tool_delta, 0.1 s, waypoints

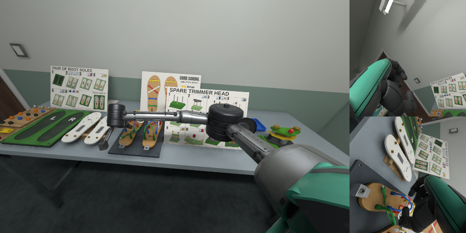R -223 366 453, 25 76 60, -92 -1 39, 15, tips 17 26 107, 17 68 108, 6 43 74, -10 40 66, -22 39 59. L -398 -126 187, -33 65 68, 29 76 -58, 15, tips 17 -26 106, 17 -68 108, 7 -43 74, -10 -40 66, -21 -39 59. Base. Head -27 28. Camera 472, 3 55 83, 100 -5 0

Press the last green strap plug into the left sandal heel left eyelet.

R503500506503515508501t500500500i501500500m500500500r500501500l501500500 L501501500500500501499t500500500i500500500m500500500r500500500l501500500 B500500501 E503500
